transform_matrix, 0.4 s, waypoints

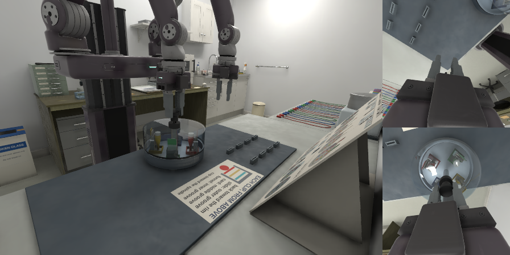R 385 -19 976, 1 0 -100, -1 -100 0, 32. L 393 233 997, 0 -1 -100, -89 -46 1, 28. Base. Camera 815 -388 1129, -65 68 -34, 72 70 3
right matrix: 1.000 -0.006 0.006 0.385 -0.006 -1.000 -0.002 -0.019 0.006 0.002 -1.000 0.976; gripper: 0.032
left matrix: 0.458 -0.889 -0.002 0.393 -0.889 -0.458 -0.008 0.233 0.006 0.005 -1.000 0.997; gripper: 0.028
base: 0.000 0.000 0.000

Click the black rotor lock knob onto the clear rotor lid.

right matrix: 1.000 -0.006 0.005 0.385 -0.006 -1.000 -0.002 -0.019 0.005 0.002 -1.000 0.961; gripper: 0.024
left matrix: 0.458 -0.889 -0.002 0.392 -0.889 -0.458 -0.007 0.233 0.005 0.005 -1.000 0.997
